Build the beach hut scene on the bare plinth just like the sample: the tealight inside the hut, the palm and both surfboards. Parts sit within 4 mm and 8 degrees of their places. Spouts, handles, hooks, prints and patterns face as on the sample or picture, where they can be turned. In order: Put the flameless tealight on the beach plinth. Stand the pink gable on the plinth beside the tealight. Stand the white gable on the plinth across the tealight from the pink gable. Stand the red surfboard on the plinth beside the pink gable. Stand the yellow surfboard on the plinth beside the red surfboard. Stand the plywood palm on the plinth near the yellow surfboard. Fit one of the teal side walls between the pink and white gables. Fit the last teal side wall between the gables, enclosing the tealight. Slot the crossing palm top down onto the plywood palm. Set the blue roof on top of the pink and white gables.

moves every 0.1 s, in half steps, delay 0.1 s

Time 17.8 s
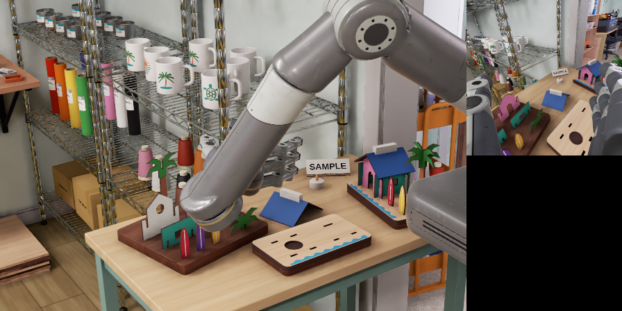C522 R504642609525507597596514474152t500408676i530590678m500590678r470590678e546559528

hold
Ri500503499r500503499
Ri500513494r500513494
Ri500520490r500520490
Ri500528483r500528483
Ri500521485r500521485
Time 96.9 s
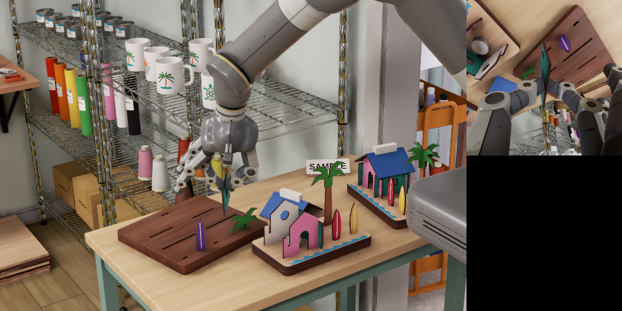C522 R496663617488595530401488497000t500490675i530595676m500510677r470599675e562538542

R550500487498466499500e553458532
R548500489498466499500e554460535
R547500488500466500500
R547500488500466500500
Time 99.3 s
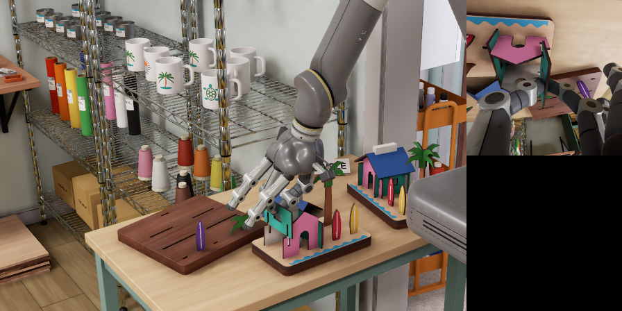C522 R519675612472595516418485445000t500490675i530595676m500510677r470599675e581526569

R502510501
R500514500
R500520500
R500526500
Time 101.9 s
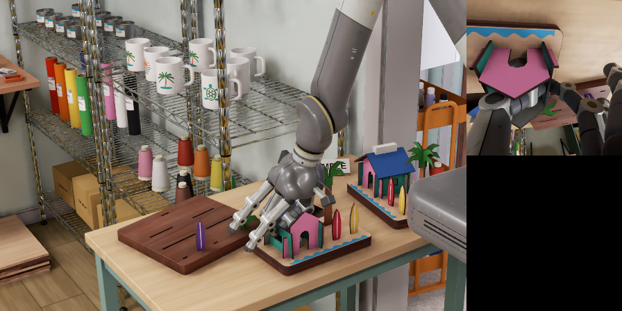C522 R519688612471594517418485445000t500492673i530595676m500512677r470599675e574532583

R496506502
hold
hold
R497504500t500511495m500480491
R497502500t500500499m500499500
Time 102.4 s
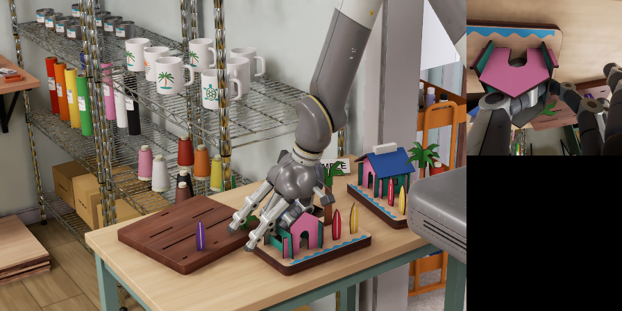C522 R519687612472595516418485445000t500491673i530595676m500512678r470599675e574532582

Rt500499500m500501500
R496500502t500498500m500502500
R497494500t500497500m500503499
R497484500t500493501i500508496m500505500r500507496
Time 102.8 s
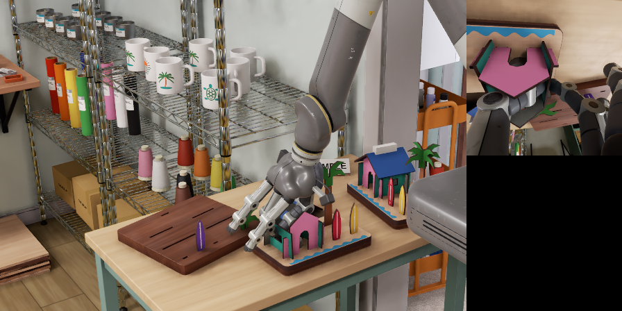C522 R519687612472595516418485445003t500488674i530595676m500514678r470599675e574531581

R499466502500502500500t500490501i500517491m500505500r500514491
R499448502498504499500t500492502i500520488r500514491
R495442504497508498500i500519487r500514490
R492444507495512496500r500513490
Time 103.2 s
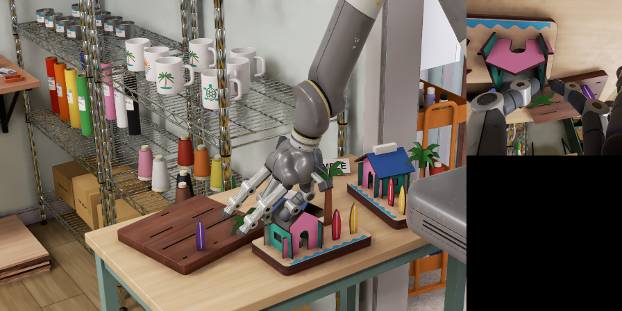C522 R518677613473595516416485448016t500480675i530615665m500519678r470614666e579527571

R490450513494518495500i500509493r500510492
R488458519492526494500t500499500e504496475
R486468522488530493500i500503497r500503497e491504488
R485484524488532493500e475512496
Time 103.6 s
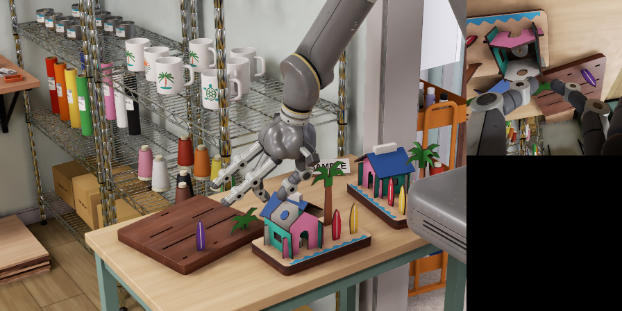C522 R516667617479597514408485465017t500479676i530623659m500519678r470624658e580526565

R484496525486534495500e466516502
R482500524485534496500i500504496
R485500524485532496500
R485500524487532498500
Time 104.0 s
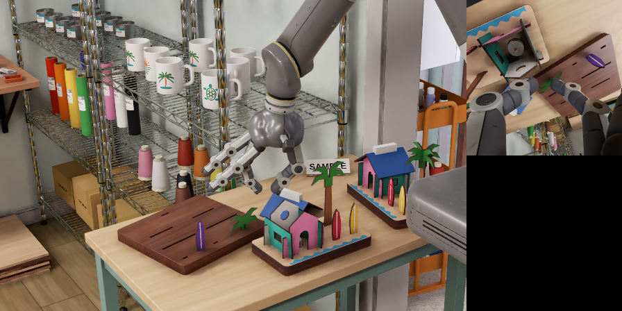C522 R512666622486599507401486495017t500479676i530622660m500519678r470624657e573530566

R485500524486532499500
R485500524484534501500
R485500526486534502500
R486500525486532502500
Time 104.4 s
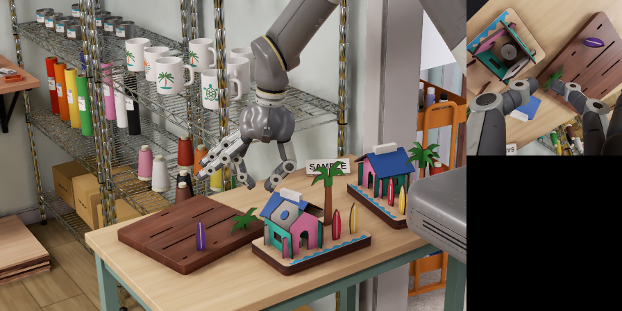C522 R509666627487599500403487519017t500479676i530622660m500519678r470625657e567534570

R486500522485532504500
R486500525486532505500
R486506525488532506500
R485512524487534508500e480518520
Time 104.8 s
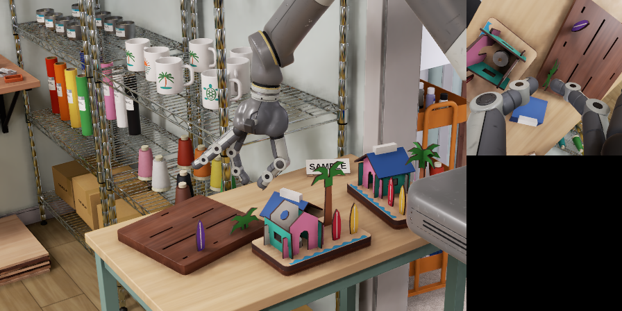C522 R506667632483598493411488544017t500479676i530622660m500519678r470625657e563537575

R486526522487534508500
R488544523488532509500
R489562522488530509500
R490572520491526508500
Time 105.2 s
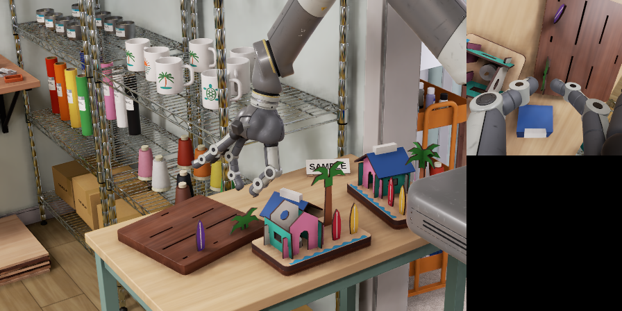C522 R503676637475596489425489566017t500479676i530622660m500519678r470625657e557543581

R492574514494520508500
R497564508496514505500e475536526
R499550504
R499532502
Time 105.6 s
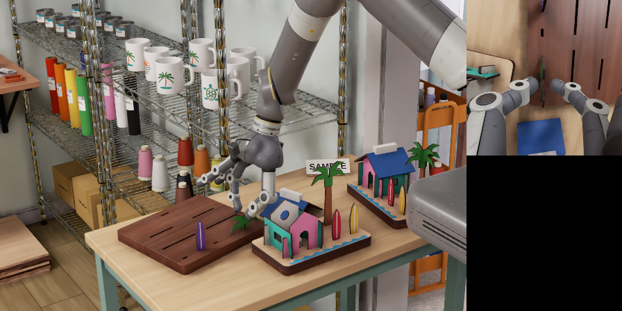C522 R501690639471595488434489574017t500479676i530622660m500519678r470625657e551552588

R500516500502500501500
hold
hold
hold
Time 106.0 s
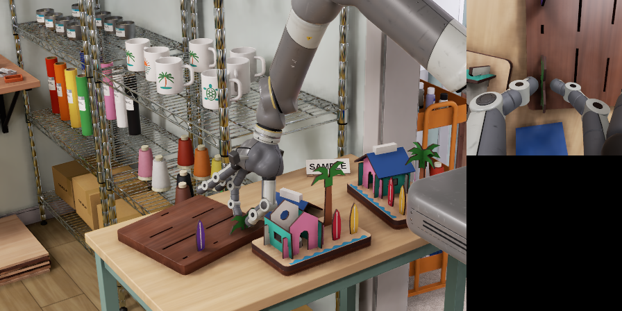C522 R501692639471595489434488574017t500479676i530622660m500519678r470625657e551552589

hold
R500502500t500504500i500503497m500496500
hold
R498502499t500504500m500496500
Rt500504500m500496500
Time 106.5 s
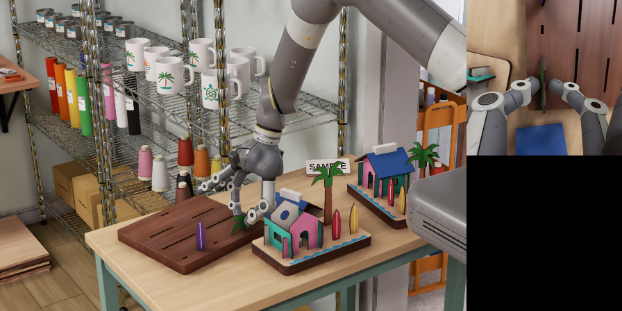C522 R501693639471595489434488574010t500482676i530621660m500515678r470625657e551553589

Rt500504500m500496500
Rt500504500m500496500
Rt500504500m500495500
Rt500504500m500495500
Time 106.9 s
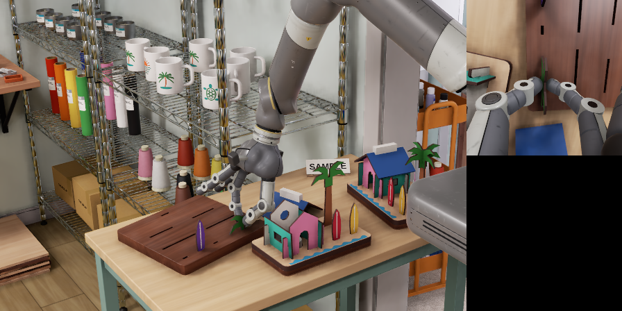C522 R501693639471595489434488574002t500486676i530621660m500511678r470625657e551553589

Rt500499500m500499500
Rt500509496i500502498m500486493r500497503
Rt500518491i500498501m500472484r500493506
Rt500525486i500495504m500464477r500493506
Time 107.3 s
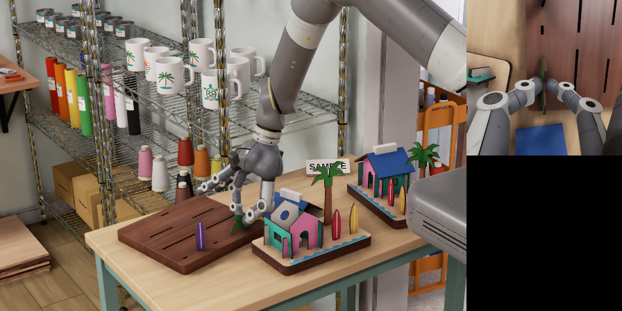C522 R501693639471595489434488574000t500488675i530617664m500509677r470620661e551553589

R502492501t500524487i500494505m500465478r500492506
R502482501i500495503r500492506
R500464500i500496502r500492506
R501446498i500497502r500492505
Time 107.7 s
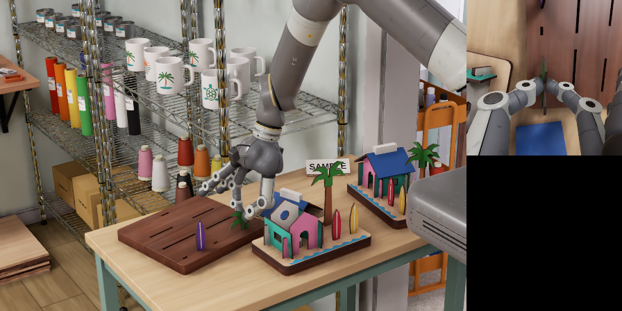C522 R501687639471595489434488574000t500489675i530609669m500509677r470611668e552550587

R506428499500496500500i500492505r500492505
R512418501500490500500i500492505r500492505
R522414501500482500500i500495503r500492505e539460482
R532414501498476499500i500497501r500492504
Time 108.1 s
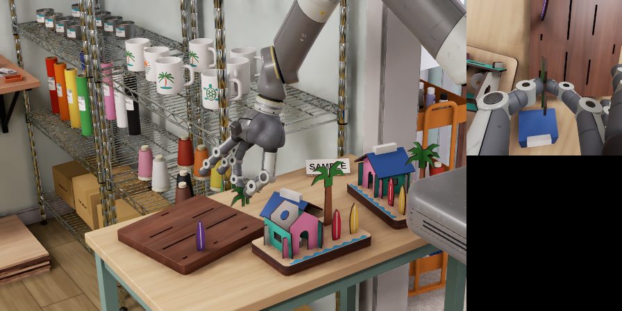C522 R504671639471595487428487569000t500489675i530603673m500509677r470603673e561541583

R537414500498468499500
R542414504498464499500i500497501
R543422502498464499500i500495502r500497501
R542432501498464499500
